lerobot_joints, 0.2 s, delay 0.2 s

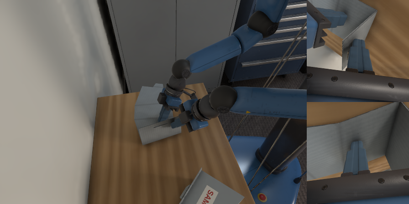R joints 5 -4 82 15 -51 -2, 502 -210 19, 48 16 -86, 11 96 24, 0. L joints -38 7 79 6 -49 36, 486 -125 81, 42 -43 -80, 9 90 -43, 0. Torso joints 832. Base. Camera 691 238 673, -23 -63 -74, -91 42 -8
{"right_j1.pos": 5.4, "right_j2.pos": -4.0, "right_j3.pos": 82.4, "right_j4.pos": 15.3, "right_j5.pos": -51.1, "right_j6.pos": -2.1, "right_grip.pos": 0, "left_j1.pos": -38.1, "left_j2.pos": 7.1, "left_j3.pos": 78.6, "left_j4.pos": 5.8, "left_j5.pos": -49.0, "left_j6.pos": 36.2, "left_grip.pos": 0, "t1.pos": 831.7, "forward.pos": 0.0, "left.pos": 0.0, "turn_left.pos": 0.0}

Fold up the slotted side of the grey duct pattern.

{"right_j1.pos": 5.4, "right_j2.pos": -3.7, "right_j3.pos": 81.3, "right_j4.pos": 15.5, "right_j5.pos": -50.7, "right_j6.pos": -2.3, "right_grip.pos": 0, "left_j1.pos": -36.4, "left_j2.pos": -3.4, "left_j3.pos": 83.9, "left_j4.pos": 0.1, "left_j5.pos": -36.7, "left_j6.pos": 38.9, "left_grip.pos": 0, "t1.pos": 831.4, "forward.pos": 0.0, "left.pos": 0.0, "turn_left.pos": 0.0}
